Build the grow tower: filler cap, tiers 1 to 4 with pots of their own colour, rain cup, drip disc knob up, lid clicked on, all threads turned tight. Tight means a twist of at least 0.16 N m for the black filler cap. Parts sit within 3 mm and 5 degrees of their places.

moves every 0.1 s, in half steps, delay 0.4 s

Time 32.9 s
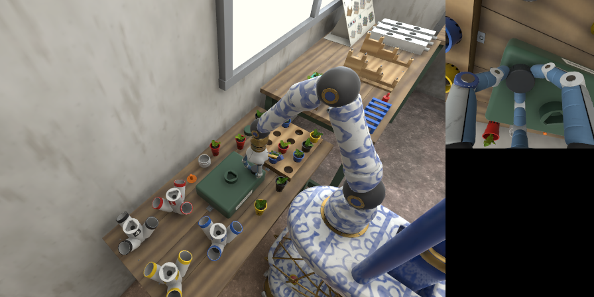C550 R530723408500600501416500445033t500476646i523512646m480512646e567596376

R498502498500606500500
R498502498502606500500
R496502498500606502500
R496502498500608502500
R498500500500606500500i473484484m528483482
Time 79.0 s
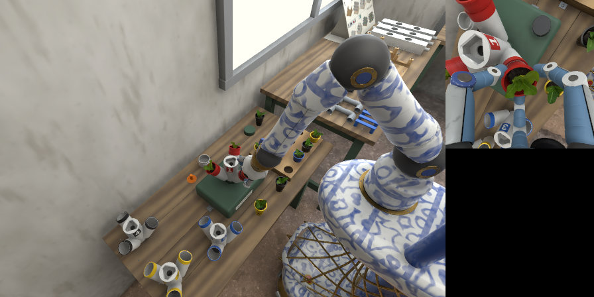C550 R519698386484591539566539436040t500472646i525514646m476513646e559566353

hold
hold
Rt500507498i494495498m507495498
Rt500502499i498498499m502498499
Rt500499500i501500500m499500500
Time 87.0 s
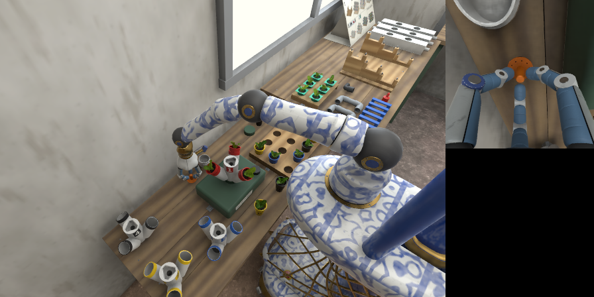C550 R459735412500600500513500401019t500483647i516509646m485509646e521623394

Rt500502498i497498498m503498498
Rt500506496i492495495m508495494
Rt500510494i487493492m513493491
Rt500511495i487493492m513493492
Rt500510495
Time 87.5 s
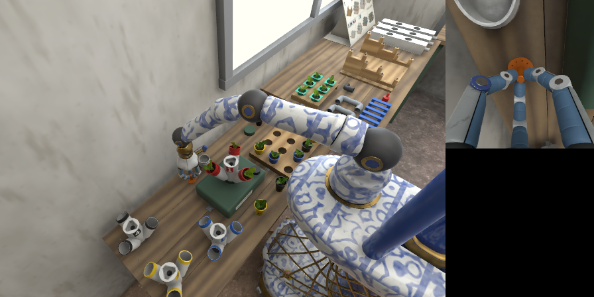C550 R459735412500600500513500401010t500489648i512507647m489506648e521623394

hold
hold
R500476500
R500452500
R500434500
R500426500500504500500
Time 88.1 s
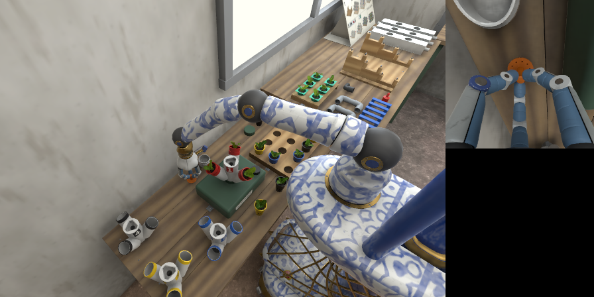C550 R459735412500600500513500401007t500489646i511506646m490506646e521623394

R500414500500516500500
R499408492498528500500
R492424457498538498500
R482452416500542498500
R477486387500544498500
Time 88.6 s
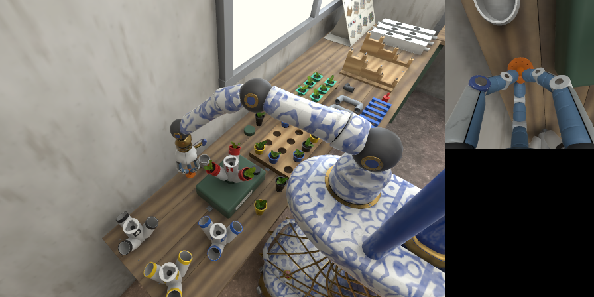C550 R459723412500600500512500401007t500489646i511506646m490506646e522612394

R477518383500544500500
R480554396500544500500
R484580418498544500500
R491596453498540500500
R498594484500534500500
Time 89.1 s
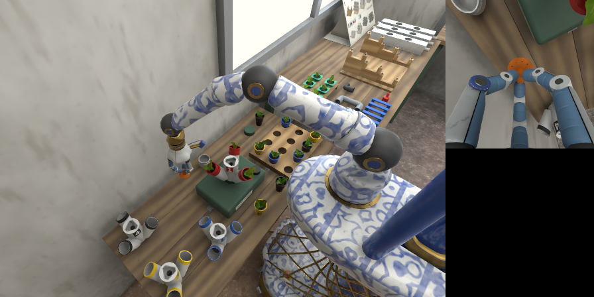C550 R455707396500600500477500403007t500489646i511506646m490506646e521598384

R500572498500522502500
R500544500500512502500
R502526502
R502520502
R500512500
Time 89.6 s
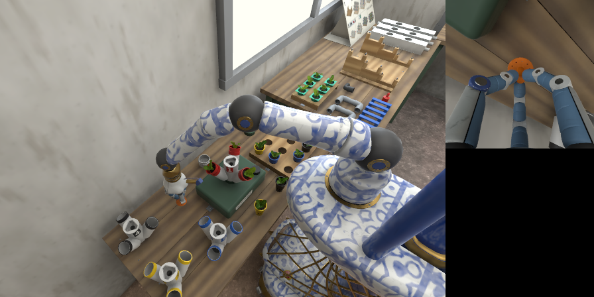C550 R452729378501600500441501419007t500489646i511507646m490506646e513615372

hold
R500498500
hold
hold
hold
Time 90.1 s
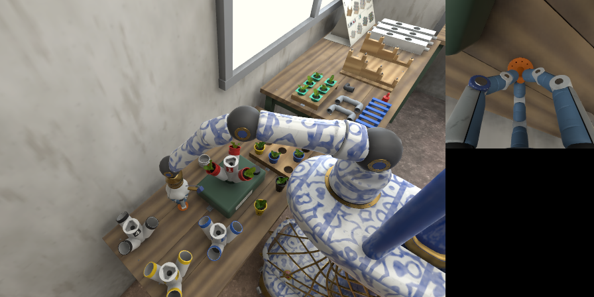C550 R451736378500600500438500421007t500489646i511507646m490506646e512619372

Rt500505498i493496497m507497497
Rt500499500i499500500m501500500
Ri501500500m499500500
Rt500499500i501501500m499501500
Rt500498499i502501499m498501499
hold
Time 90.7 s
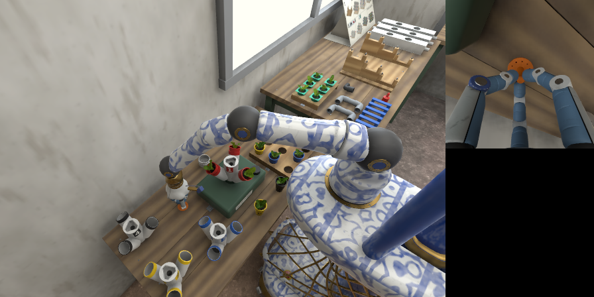C550 R451735378500600500438500421008t500489646i511507646m489506646e512619372

hold
Rt500498500
Rt500498501i500500501m499501501
hold
hold
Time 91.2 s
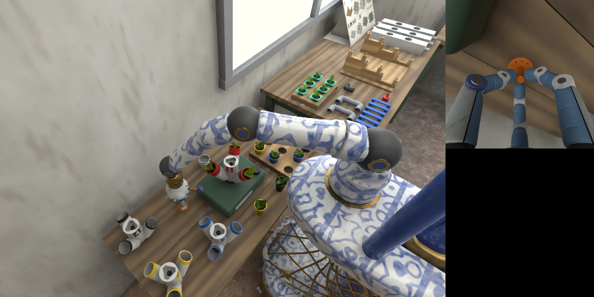C550 R451735378500600500438500421014t500486646i514508646m487507646e512619372

hold
R500480500
R500462500
R502452500
R500450500
R500448502
R502448502
R503450506
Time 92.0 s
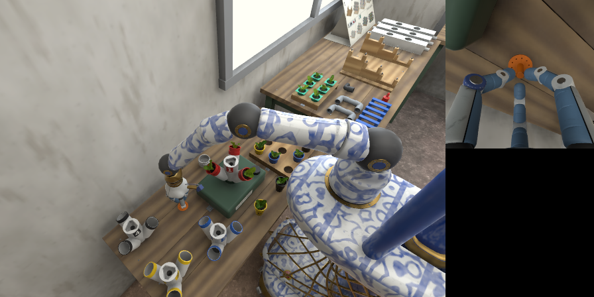C550 R451731378500600500438500421016t500484647i514508647m486508647e513615372

R505450515500504500500t500497500i502501500m498501500
R513450531500512500500t500492500i507504500m493504500
R519450550500522498500t500487500i512507500m489507500
R531452577500532498500t500484500i515509500m486508500
R538458602500538500500t500483500i516509500m484509500e528462539
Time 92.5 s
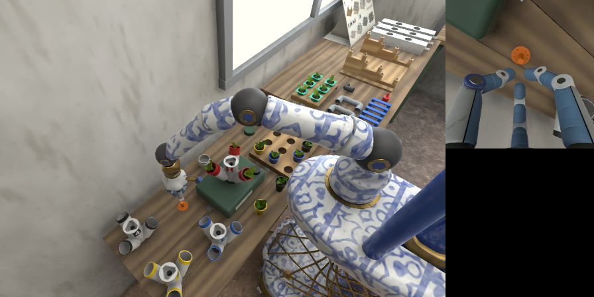C550 R452718379500600500438500421016t500484647i514508647m486508647e515604372

R543464615500540500500t500483500i515509500m484509500e532470545
R545474617500540500500e527484549
R547500617500540500500
R543528613500542500500
R539560596500540498500
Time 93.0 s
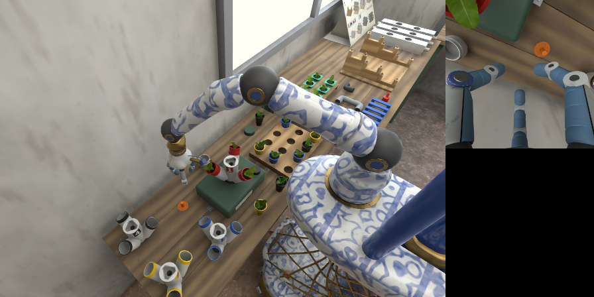C550 R458705396500600500422500438052t500465647i529517647m471517647e521593379

R531580575500538500500i501500500
R518576546500530500500
R508556521502520500500
R502530504502510500500
hold
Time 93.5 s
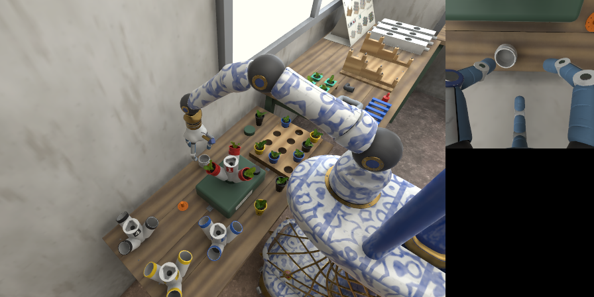C550 R470708426500600500404500471075t500454647i539523647m460523647e526596393

hold
hold
R502518500
R502538500t500503500i497499500m503499500
R502550500i497498500m503498500
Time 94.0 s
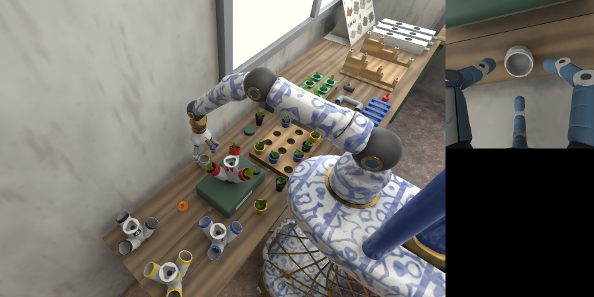C550 R473721432500600500401500488076t500454647i539523647m460523647e525607397

R500550500t500508498i490494498m510494498
R500544500t500502500i498499500m502499500
R500536500i501501500
R500520500
R500506500
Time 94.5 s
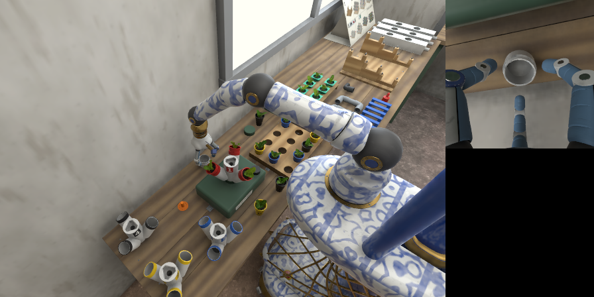C550 R473730432500600500401500488067t500458646i535520646m464521646e524614398

hold
Rt500503500i498499500m503498500
Rt500505500i496498500m504497500
Rt500505500m504497500
Rt500505500i496498500m505497500
Rt500505500i496497500m505498500
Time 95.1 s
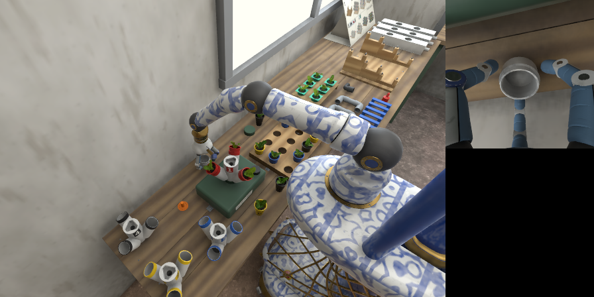C550 R473736432500600500401500488067t500458647i536521646m464521647e524619398

Rt500505500i496497500m505497500
Rt500501499i500499500m501499499
Rt500507498i493496498m508495497
Rt500513496i485492495m515490494
Rt500517495i480489493m520488492
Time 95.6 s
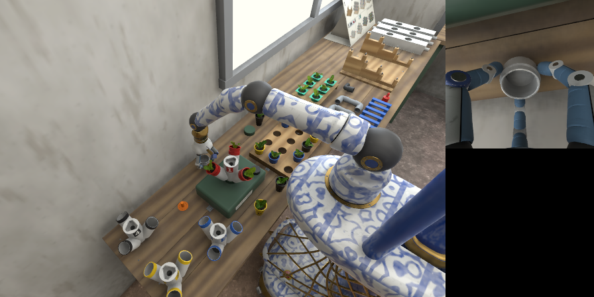C550 R473735432500600500401500488055t500465647i531518646m470518647e524619398

Ri481489493
hold
Rm519488492
hold
hold
R500476500
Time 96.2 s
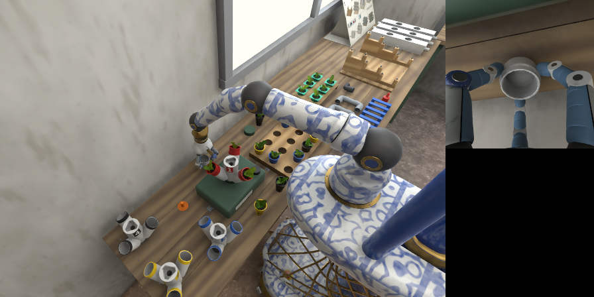C550 R473735432500600500401500488052t500466647i530517646m471517646e524619398

R500454500
R500438496
R501432492
R498424482500498500500
R493416469500496500500
R489408451500494500500
R484404434498494498500
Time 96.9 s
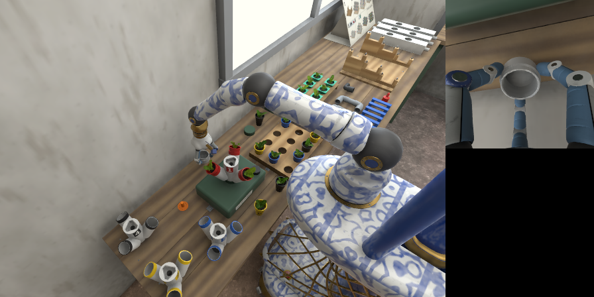C550 R473725432500600500401500488052t500466647i530517646m471517646e524611397

R483404426498494498500
R481406422500494500500
R478412413500492500500
R477424405498492498500i481490493m519487493
R474448395498494498500
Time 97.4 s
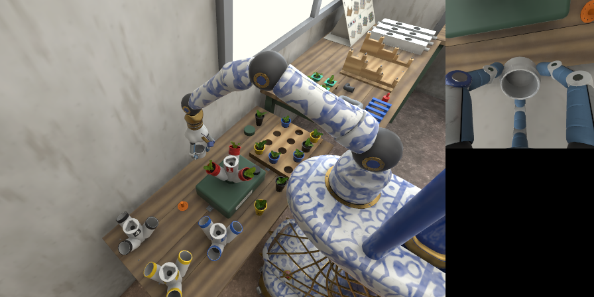C550 R470701419500600500401500484052t500466647i530517646m471517646e527591390

R473472385500494500500
R473498381500494500500e484496436
R473522385498494500500
R473542389498494500500
R474554391500492500500
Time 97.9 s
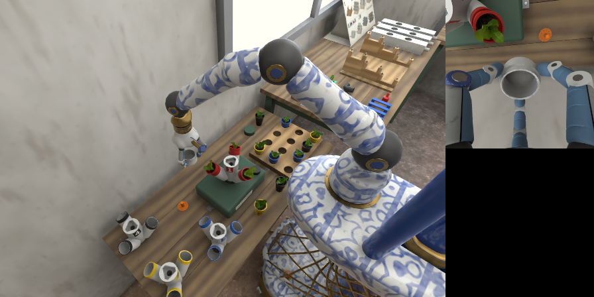C550 R464682394500600500403500478052t500466647i529518646m471517646e530576375

R476558395500492500500
R476562397500494500500
R477572405498494500500
R482584418498494502500
R487602447500494502500
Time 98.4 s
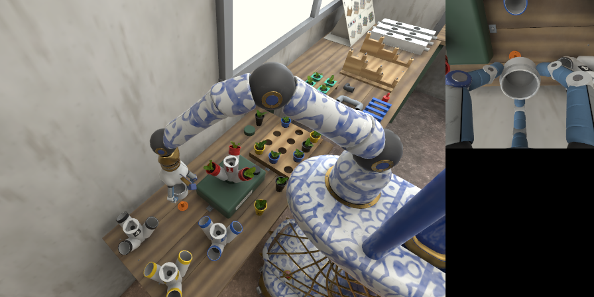C550 R456692363500600500404500471052t500466647i529518646m471517646e523580359

R494612475500494502500
R497608492500494502500
R500590500500494502500
R502562502
R502538504
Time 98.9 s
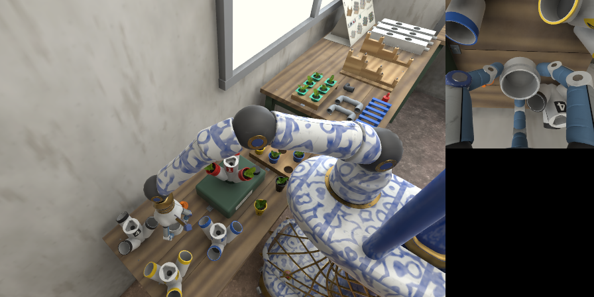C550 R451715342501600500406501466052t500466647i529518646m471517646e514598348

R500524504
R500518502
R500512500
hold
hold
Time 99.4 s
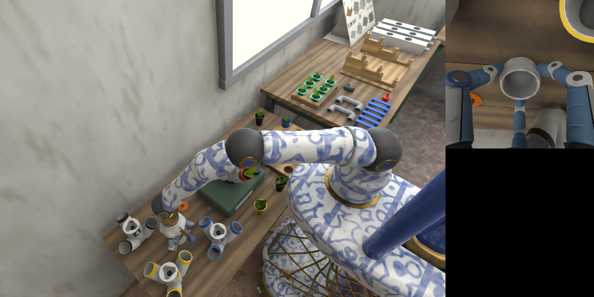C550 R451734342500600500407500463052t500466647i529518646m471517646e510616347

Rt500512496i486492495m515490494
Rt500504499i495497499m505497499
Rt500499500i501500500m499500500
Rt500499500i501501500m499501500
Rt500498500i501501500m499501500
Rt500498500i502501500m499501500
Rt500495500i505502500m496502500
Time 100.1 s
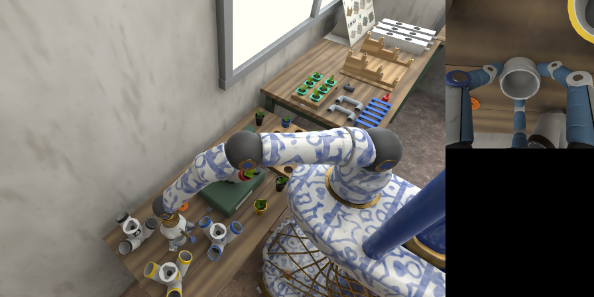C550 R451736342500600500407500463053t500466647i530518646m470517647e510617347

Ri504502500
hold
Ri501500500
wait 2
R500482500
R500464500
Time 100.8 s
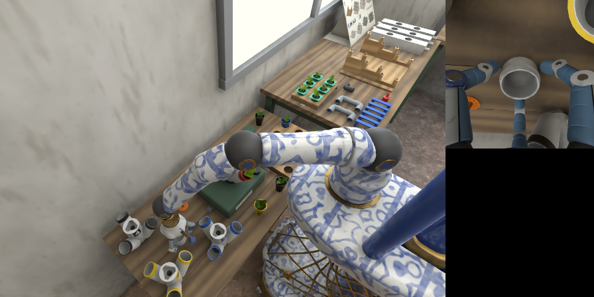C550 R451735342500600500407500463065t500459647i535521646m465520647e510617347

R502456500
R502454500
R500454500
R500454500
R500454500
R500452500
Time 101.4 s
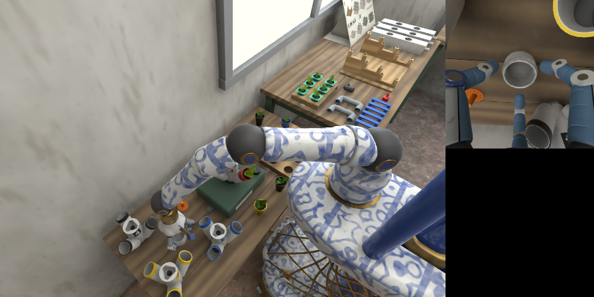C550 R451727342500600500407500463065t500459647i535520646m465520647e511609347

R502454498
R500454496t500497500i502501500m498502500
R499456490500502500500t500494500i506503500m494503500
R500456482500508500500m495503500
R500456462500520498500
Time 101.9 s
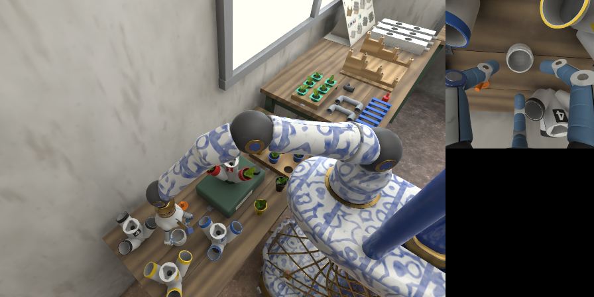C550 R451715342500600500407500463065t500459647i535520646m465520647e513601347

R498456438500532498500
R497462411500540500500
R496468395500546500500
R495476391500548500500
R496488401500544500500
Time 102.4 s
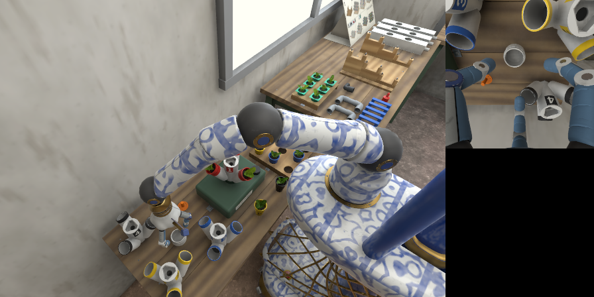C550 R451703335500600500404500473077t500454647i540523646m460523647e516594345

R498512436500534500500
R499530472498522502500
R499524494498512502500
hold
hold
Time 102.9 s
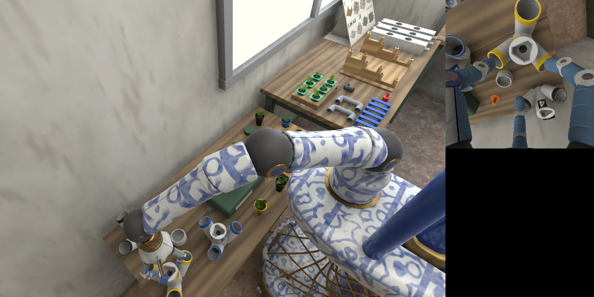C550 R450697309500600500401500514077t500453647i541523646m460523647e519596328

hold
R502522498
R503546494500498500500t500503500i497499500m502499500
R503558494t500504500i495498500m505497500
R500558498t500513498i484491497m516491497
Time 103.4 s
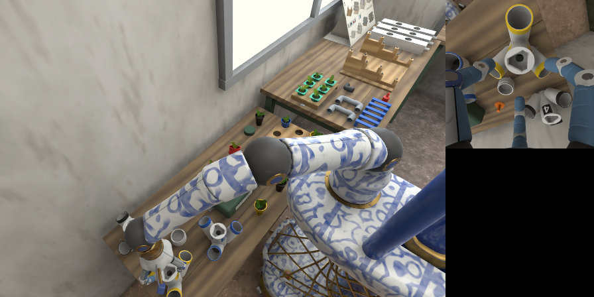C550 R449701307500600500402500522077t500453647i541523646m460523647e518599326

R500550500t500502500i498498500m503498500
R500540500t500498500i503501500m497502500
R500522500i506504502
hold
hold
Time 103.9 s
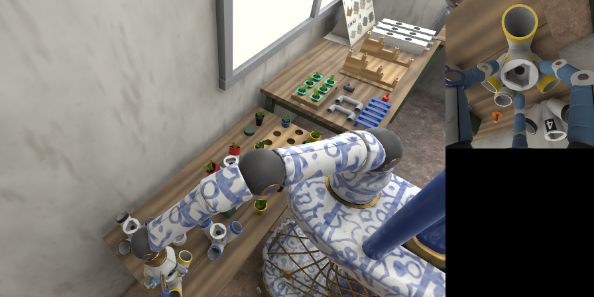C550 R450714306500600500402500521058t500462646i531518645m469518646e516607325

Rt500502500i497498500m502499500
Rt500505500i495497499m504498500
hold
Rt500505500i496497500m504498500
Rt500504500i496498500m504498500
Rt500505500i496498500m504497500
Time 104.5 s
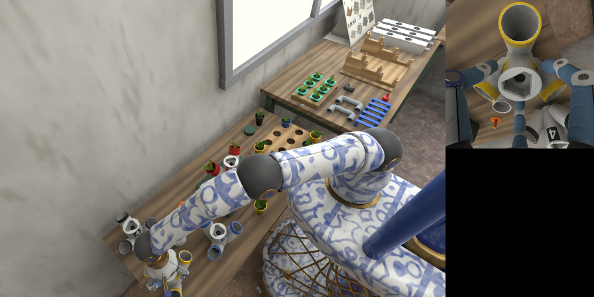C550 R450718306500600500402500521069t500458646i537521647m463521646e516611324

Rt500504500i496498500m504497500
Rt500499500i501500500m501499500
Rt500509497i488492496m512493496
Rt500520493i475485489m524486489
Rt500528488i466481481m533481482
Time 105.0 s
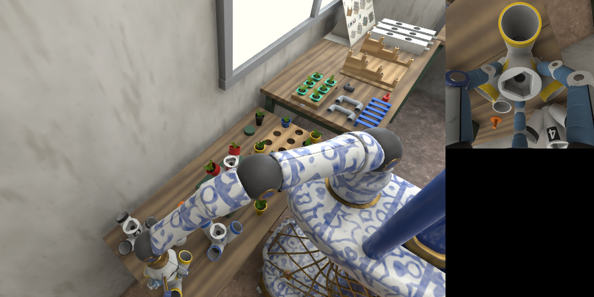C550 R450718306500600500402500521055t500465647i531518647m469518646e516611324

Rt500523491i472484486m527484487
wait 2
R500480502
R500458504
R501440510t500523491i472484486m528484486
R500434524500504500500
R499434552500508500500t500524490i471483484m529483484
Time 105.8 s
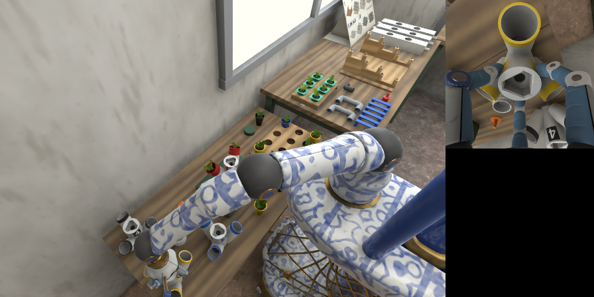C550 R450717306500600500402500521048t500468646i528516645m472516646e516610325

R500438580500512500500t500525490i470482484m530482484e511442531
R500442599500514498500e510448541
R500446606500514498500
R497450612502514500500
R499450612502514500500
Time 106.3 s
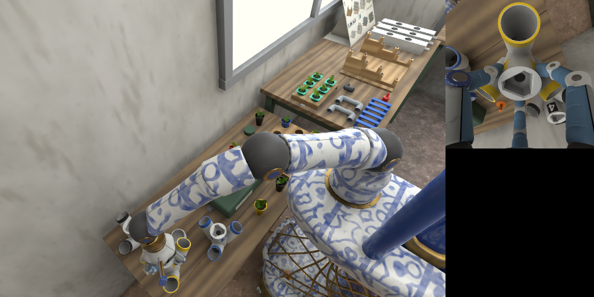C550 R450702315499600500403500525048t500468646i528516645m472516646e518598328

R501450611500514498500
R503450609500516500500
R509450609500516500500
R516448608500514500500
R524448607502514498500
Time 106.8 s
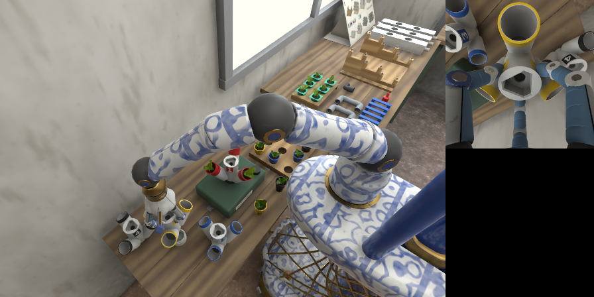C550 R450688344499600500407500537048t500468646i528516645m473516646e521586341

R532448606502514498500
R540446600500514500500
R551446593500514500500
R562444588500514500500
R568446583500516498500
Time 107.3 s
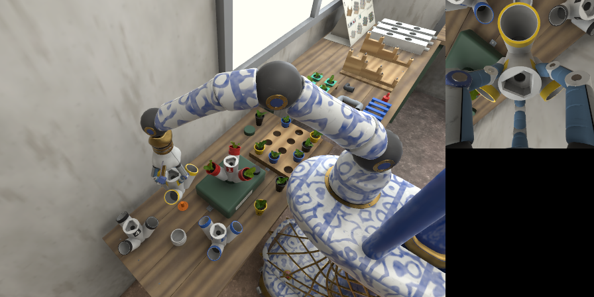C550 R454675373500600500413500550048t500468646i528516645m473516646e525577355

R575454576500516498500
R576466564500512498500
R565486536500510500500
R547504511i469483483m529481483
R524508500502504498500
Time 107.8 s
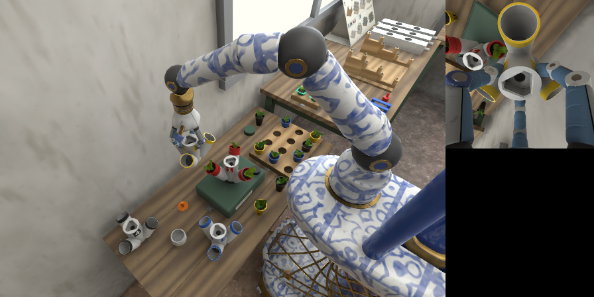C550 R470660398499600500421500562048t500468646i528516645m473516646e537566365

R508502501
hold
hold
R521500494
R545502490i472484484
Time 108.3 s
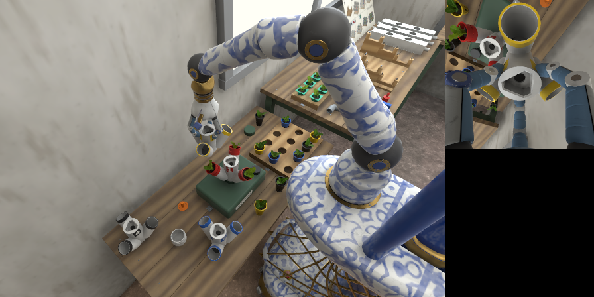C550 R483659404499600500426499567048t500468646i527516645m472516646e546558367

R565502488
R574506487498500500500
R568514486
R553524489500500500500
R529534495500500500500
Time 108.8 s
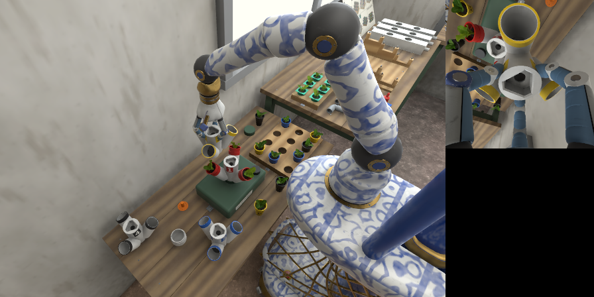C550 R490659403499600500426499567046t500468646i526516645m473516645e549556366

R510540497
R502536500
R500526500
R500516500500498500500
R500512500500496500500
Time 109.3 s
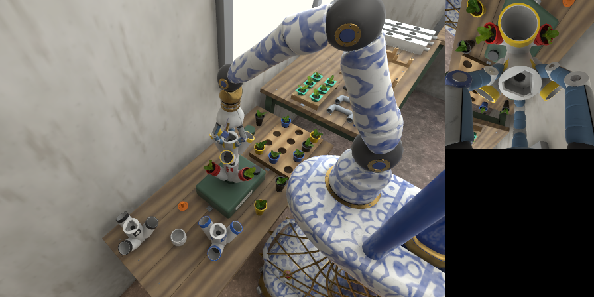C550 R503666400499600500426499567046t500468646i526516645m472516645e557551365

R500508500500496500500
R502508500500496500500i473483485m530480483
R502510500
R502512500
R500512502500502500500e488506495
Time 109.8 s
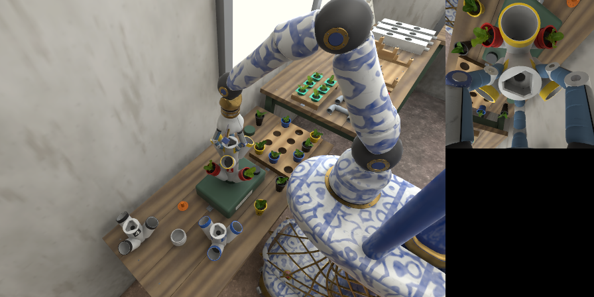C550 R503671400499600500425499566046t500468646i526516645m472516645e553554366

R500506500500506500500e491502493
hold
hold
R502500500
hold
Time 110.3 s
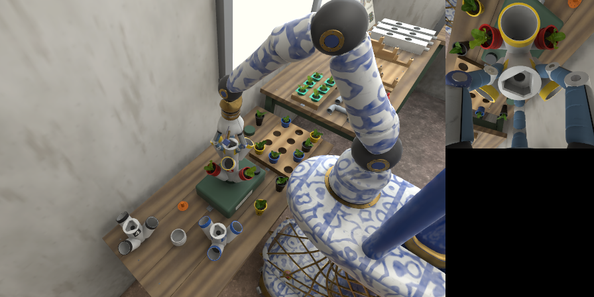C550 R503674400499600499425500566047t500468646i526516645m472516646e552554366

Rt500520493i479486491m523485489
Rt500507498i493495498m508495497
Rt500499500i500501500m499500500
Ri500500499m499501500
Rt500499500i500500499m499501500
Rt500499500i501500500m499501500
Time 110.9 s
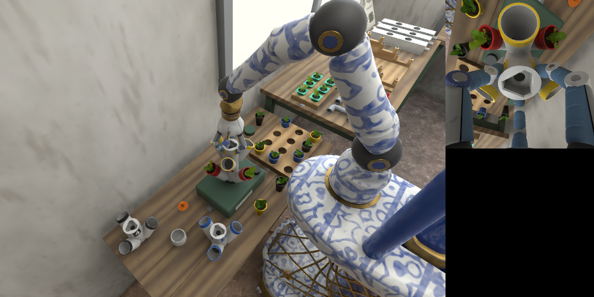C550 R503674400499600499425500567047t500468646i526516645m472516646e551555366

Rt500495500i505502500m496503500
Rt500492500i508504501m494504500
Rt500494500
Ri504502501
hold
